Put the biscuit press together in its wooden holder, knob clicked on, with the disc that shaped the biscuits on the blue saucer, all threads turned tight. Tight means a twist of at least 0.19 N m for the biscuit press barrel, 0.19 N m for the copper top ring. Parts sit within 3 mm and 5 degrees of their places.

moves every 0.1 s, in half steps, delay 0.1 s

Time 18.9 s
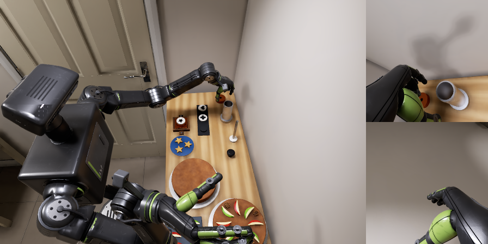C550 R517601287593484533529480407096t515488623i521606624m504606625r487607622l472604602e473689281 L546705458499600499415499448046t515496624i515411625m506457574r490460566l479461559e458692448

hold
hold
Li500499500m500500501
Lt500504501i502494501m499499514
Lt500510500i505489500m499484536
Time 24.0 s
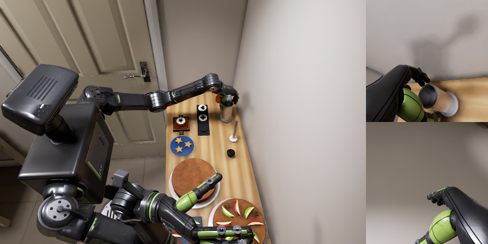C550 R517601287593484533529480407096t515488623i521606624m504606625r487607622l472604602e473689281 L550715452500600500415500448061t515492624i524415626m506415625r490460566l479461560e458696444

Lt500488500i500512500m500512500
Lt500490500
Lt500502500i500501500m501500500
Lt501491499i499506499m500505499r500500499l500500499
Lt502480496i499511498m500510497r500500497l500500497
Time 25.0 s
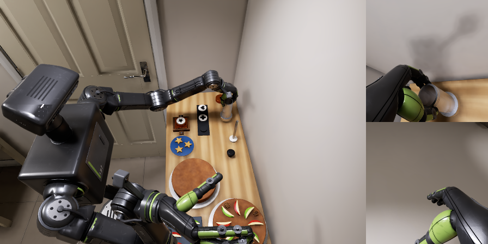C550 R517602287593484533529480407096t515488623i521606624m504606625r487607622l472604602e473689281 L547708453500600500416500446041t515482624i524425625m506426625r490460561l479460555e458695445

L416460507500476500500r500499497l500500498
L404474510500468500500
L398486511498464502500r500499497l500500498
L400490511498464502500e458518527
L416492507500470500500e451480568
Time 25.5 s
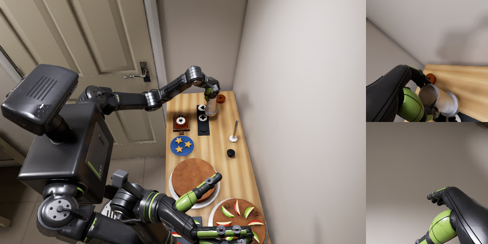C550 R517601287593484533529480407096t515488623i521606624m504606625r487607622l472604602e473689281 L522701456501600500434501425041t515482624i524425625m506426625r490459557l479460552e448701451

L431494507500476502500r499499499l500499499e442432607
L434498508499478504500e442410607
L426498509500476502500e440406591
L416498509498472502500r500498499l500499499e438402577
L414496509498472502500e440412559
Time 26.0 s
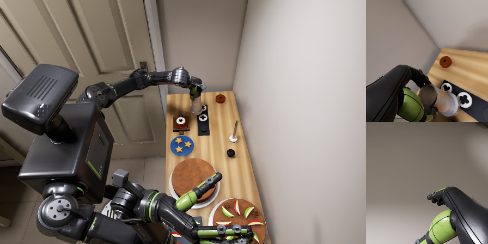C550 R517601287593484533529479407096t515488623i521606624m504606625r487607622l472604602e473689281 L503701458501600501453501412041t515482624i524425625m506426625r490458556l478459551e432679477

L422496508498480502500e444440539
L439494504498488502500e456462525
L457494503
L474494501500498500500
L486496500
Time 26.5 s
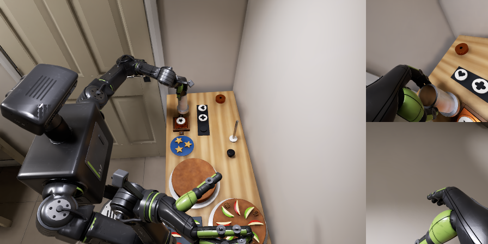C550 R517601287593484533529480407096t515488623i521606624m504606625r487607622l472604602e473689281 L488700460500600500463500407041t515482624i524425625m506426625r490457556l478458551e421668483

hold
hold
hold
hold
L495496475e516486498
L494494455e529470498
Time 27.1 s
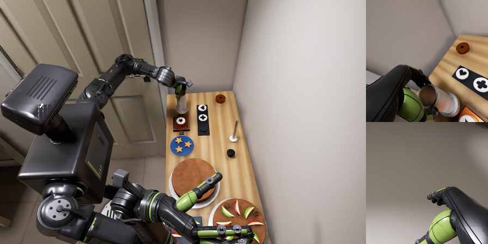C550 R517601287593484533529479407096t515488623i521606624m504606625r487607622l472604602e473689281 L488700458500600500463500407041t515482624i524425625m506426625r490457556l478458551e422667484

L493492445e535458496
L493494443e537454495
L492500451e536464491
L493510461e530484490
L493518473e521498491
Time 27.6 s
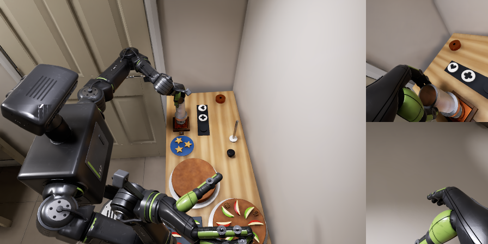C550 R517601287593484533529480407096t515488623i521606624m504606625r487607622l472604602e473689281 L486701445500600500463500407041t515482624i524425625m506426625r490457556l478458551e431658482

L496522487e511506493
L499516496e504504497
L498506500
hold
hold
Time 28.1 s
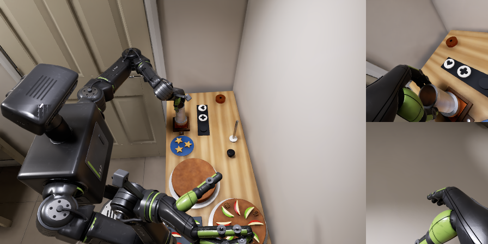C550 R517601287593484533529480407096t515488623i521606624m504606625r487607622l472604602e473689281 L486705444500600500463500407041t515482624i524425625m506426625r490457556l478458551e431658481

hold
L498498498
L498502498
L498506498
L498506500
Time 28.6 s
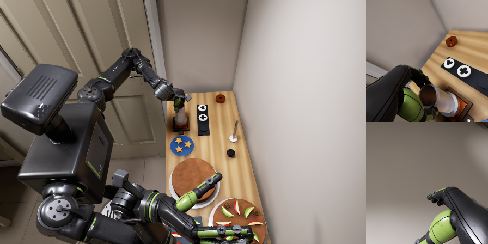C550 R517601287593484533529480407096t515488623i521606624m504606625r487607622l472604602e473689281 L486706444500600500463500407041t515482624i524425625m506426625r490457556l478458551e431659481

L498506500
L498506498
L498506498
L498506498
L498496498
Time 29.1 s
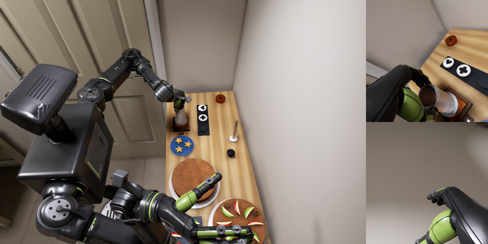C550 R516601287593484533529480407096t515488623i521606624m504606625r487607622l472604602e473689281 L486708444500600500463500407041t515483624i524425625m506426625r490457556l478458551e431659481

hold
hold
hold
hold
hold
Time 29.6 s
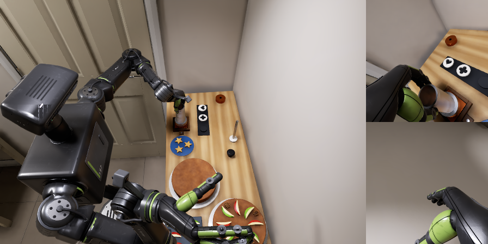C550 R517601287593484533529480407096t515488623i521606624m504606625r487607622l472604602e473689281 L486707444500600500463500407041t515483624i524425625m506426625r490457556l478458551e431659481

L498500498500544500500
L498500498500588500500t502470492i499516497m499514496
L496502498502606500500
L496502498502608500500
L496502498500602500500
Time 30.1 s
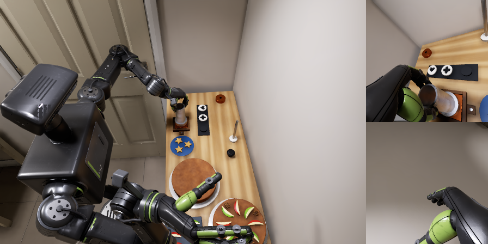C550 R516601287593484533529479407096t515488623i521606624m504606625r487607622l472604602e473689281 L486707444499600500411500454041t515482624i524425625m505426625r490457556l478458551e410655487

L496502498500594500500
L494502497500588502500
L495502495500582502500
L494502497498580500500
L494502497498578500500
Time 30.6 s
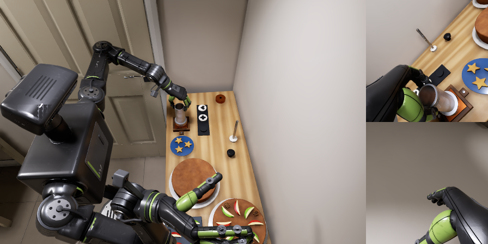C550 R517602287593484533529480407096t515488623i521606624m504606625r487607622l472604602e473690281 L486707444500600500406500533041t515482624i524425625m505426625r490457556l478458551e397651487

L496502498500578500500
L496502498500578502500
L496502498500586502500
L496502498500596502500
L496502498502602502500
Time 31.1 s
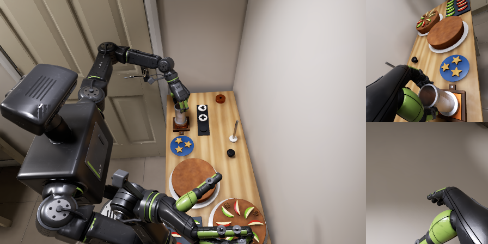C550 R517601287593484533529480407096t515488623i521606624m504606625r487607622l472604602e473689281 L486707444500600500456500590041t515482624i524425625m505426625r490457556l478458551e407654487

L496502498502606502500e594518488
L496502499500608502500
L496502499500606502500
L496502499502574500500e565508480
L496500499502530500500
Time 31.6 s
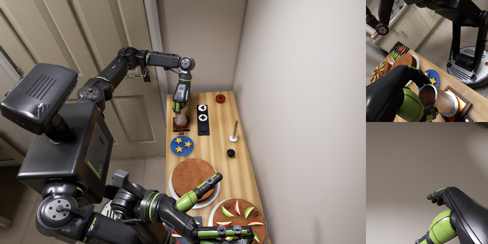C550 R517602287593484533529480407096t515488623i521606624m504606625r487607622l472604602e472689281 L487708444501600499542500591041t514482624i524425625m505426625r490457556l478458551e429658482

hold
hold
L498498500500500500500
hold
hold
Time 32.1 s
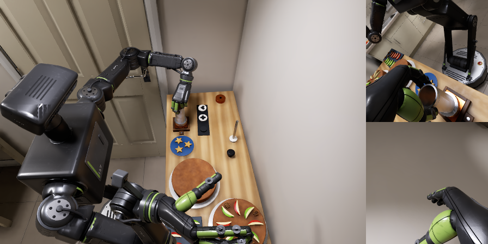C550 R517601287593484533529480407096t515488623i521606624m504606625r487607622l472604602e473689281 L486708444500600499545501589041t514482624i524425625m505426625r490457556l478458551e429658482

hold
Lt504471492
hold
L498496498
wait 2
L496498499t503475494i498514497m500512497
L496500499502500500500t501489498i499506499m500505499
L496500499t500501500i500499500m500499500
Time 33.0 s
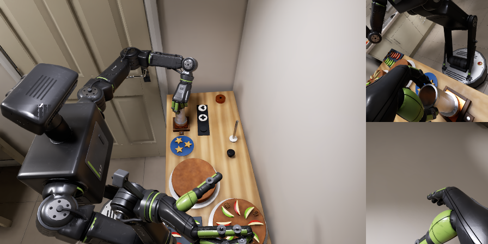C550 R517601287593484533529480407096t515488623i521606624m504606625r487607622l472604602e473689281 L486708444500600499545501589042t515482624i524425625m505426625r490457556l478458551e430658482

Lt500503500i500497500m500497500
Lt500504500i500495500m500495500
L496500499500492500500t501511500i500488500m500488500r500502504l500501503
L496498498500454500500t501509500i500491500r500501503
L498498498500414500500t500506500m501494500r500502507l501502506
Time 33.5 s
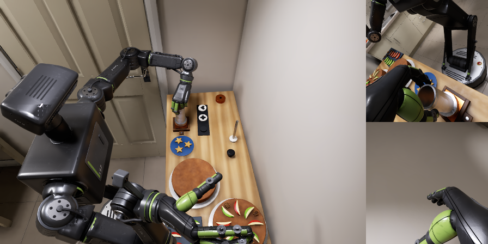C550 R517601287593484533529480407096t515488623i521606624m504606625r487607622l472604602e473689281 L486708444500600500539500592059t515491624i524416626m505417625r490458557l478459552e426657483

L496496498500394500500t500501500r500501504l501501503
L496496498500392498500t500499500i500501500r500500504l500500502
L499496496500396498500r500500502l501501503
L501496496498402498500r500500502
L501498496498410498500r500500502l501501503
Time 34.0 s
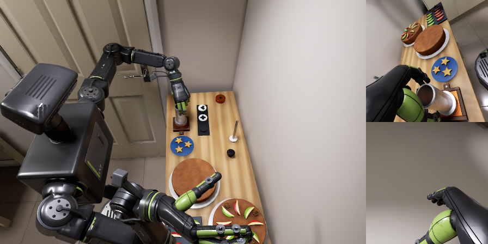C550 R516601287593484533529479407096t515488623i521606624m504606625r487607622l472604602e472689281 L486708444499600501447499585064t515493624i524414625m506414625r490459563l479461557e403653487

L498498498498418498500r500500502
L498496498500424500500r500501501
L498496498500424500500r500501501
L498498498500424500500
L498498498500424500500
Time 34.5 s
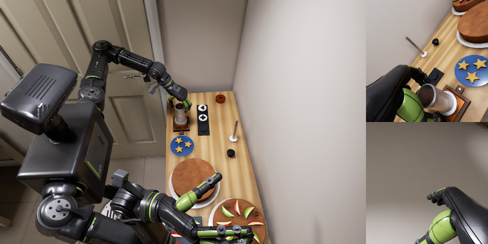C550 R517601287593484533529480407096t515488623i521606624m504606625r487607622l472604602e472690281 L486708444499600500402499519064t515493624i524414626m506414625r490460566l479461559e397650487

L500496498500416498500
L502496498500408498500
L500496498500400498500
L500496500500394500500e613530486
L500496500500390500500
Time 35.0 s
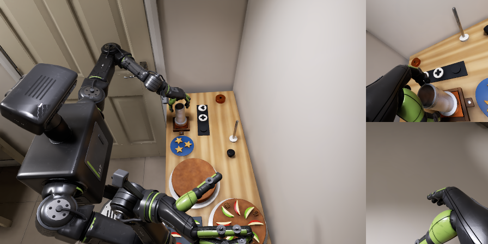C550 R517601287593484533529480407096t515488623i521606624m504606625r487607622l472604602e472689281 L486708444500600499417500445064t515493624i524414626m506414625r490460566l479461559e416657486

L500496498502390500500e621524467
L496498498502420502500
L496496498502462502500
hold
hold
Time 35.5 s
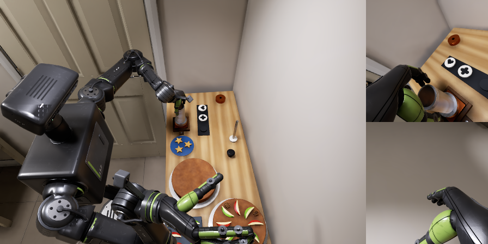C550 R517602287593484533529480407096t515488623i521606624m504606625r487607622l472604602e473689281 L486708444500600500470500405064t515493624i524414626m506414625r490460566l479461559e433660480

hold
hold
hold
L501500496
hold
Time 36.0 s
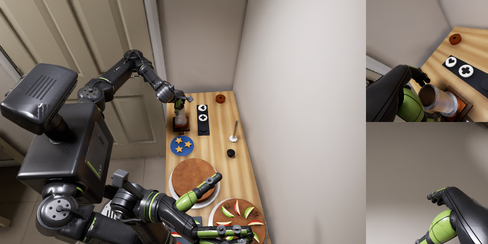C550 R517601287593484533529480407096t515488623i521606624m504606625r487607622l472604602e472689281 L486708444500600500470500405064t515493624i524414626m506414625r490460566l479461559e434660480

hold
Lt500498500i500501500m500501500
Lt500487500i500512500m500512500
hold
Lt500488500i500512500m500512500
Lt500496500m500501500
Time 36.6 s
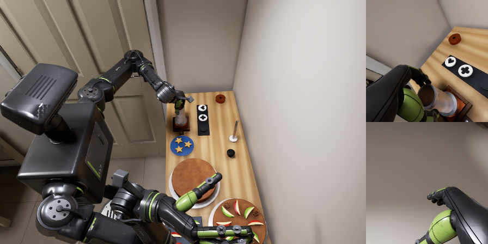C550 R517601287593484533529480407096t515488623i521606624m504606625r487607622l472604602e472689281 L486708444500600500470500405045t515484624i524424626m506423626r490460566l479461559e434660480

L498498498500502500500t500495499i499504499m500504499r500500499
Lt501486497i499507498m500507497r500500497l500500498
Lt502479496i498510498m499511497l501500497
L496498498500508500500r500500497
L498498500500544500500t501478495i499512498m500512497r500500497l501499497
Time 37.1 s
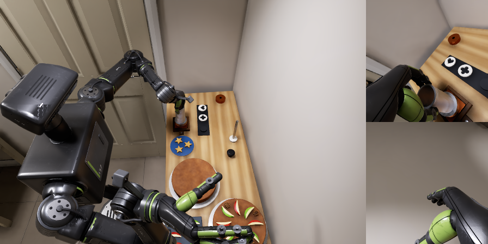C550 R517601287593484533529480407096t515488623i521606624m504606625r487607622l472604602e472689281 L486708444500600500467500406042t516482624i524425625m506424625r490460563l479461557e433660481

L498500500500582500500i499512498r500500497
L496500499500602500500m500511497r500500497l500500498
L496500499500606500500r500500497l500500498
L496500499500604500500
L496502498500598500500r500499497l500499498
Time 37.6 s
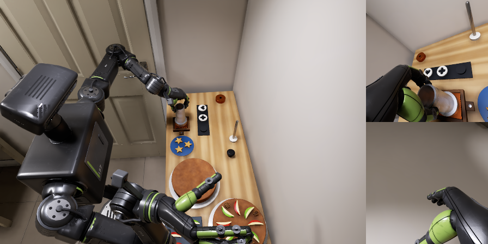C550 R516601287593484533529479407096t515488623i521606624m504606625r487607622l472604602e472689281 L486708444499600500406499466042t516482624i524425625m506425625r490460559l479460553e407654487

L496502498500590500500
L496502499500582500500
L496502499498578500500t499479496r499499499l500499499
L496500499498576500500
L496500499500574500500
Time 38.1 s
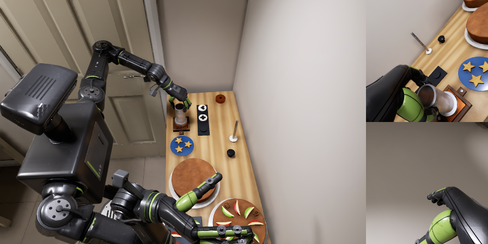C550 R517601287593484533529480407096t515488623i521606624m504606625r487607622l472604602e472690281 L486708444500600500412500547042t515482624i524425625m506425625r490458557l478459552e398651487

L498502500500576500500r500498499l500499499
L498502500500584502500
L498500500500590502500
L498500500500598502500
L498500500500604500500e588520491
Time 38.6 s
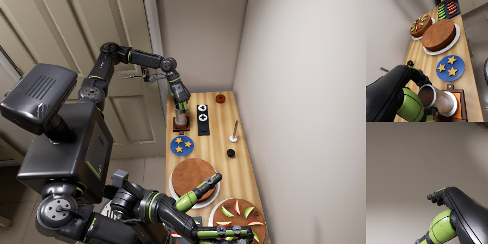C550 R517601287593484533529480407096t515488623i521606624m504606625r487607622l472604602e472690281 L486708444500600500466500594042t515483624i524426625m506425625r490457556l478458551e410655487

L498500498500608500500
L498500500502608500500
L498500498502610502500e597514470
L498500498502610502500
L498500500502608502500
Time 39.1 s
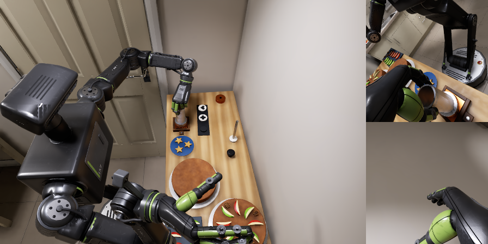C550 R517601287593484533529480407096t515488623i521606624m504606625r487607622l472604602e473690281 L486709444501600499569500572042t515483624i524426625m506425625r490457556l478458551e434659480

L498500498502608502500e573494463
L498500498502608500500e558470469
Re500502502 L498498498502608500500e550450472
L498498498504608501500e540442473
L498498498504608501500e529450478
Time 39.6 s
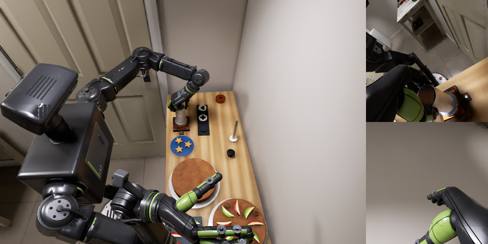C550 R517601287593484533529480407096t515488623i521606624m504606625r487607622l472604602e473689281 L486709444501600500600499490042t515483624i524426625m506425625r490457556l478458551e448650473

L498498498502578502500
hold
L498498500500506500500
hold
Lt500480496i499510498m501509498
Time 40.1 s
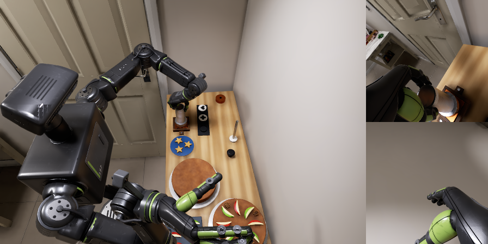C550 R517601287593484533529480407096t515488623i521606624m504606625r487607622l472604602e473689281 L487709444500600499590500457042t514483624i524426625m506425625r490457556l478458551e449647471

Lt500491499i499504499m500504499e502488496
Lt500501500i500499500m500499500
L496496498t500503500i500497500m499498500
Lt500504500i500496500m500496500e504490497
Lt500510500i500488500m500489500r500501502l500501501
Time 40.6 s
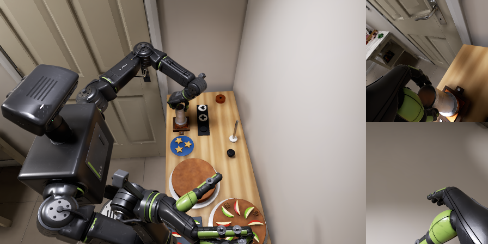C550 R517601287593484533529480407096t515488623i521606624m504606625r487607622l472604602e473689281 L486709444500600500590500457048t515486624i524423625m506422625r490457556l478458551e449645471

L498498498502498500500i500490500m500491500r500502506l501502505e505484495
L498500500500468500500t500505500r500502504l500502504e505488495
L498496500500426498500i500499500m500499500r500503504l501502504
L498498500500402500500r500502504l500501504e484508512
L498498500498394500500l501501504
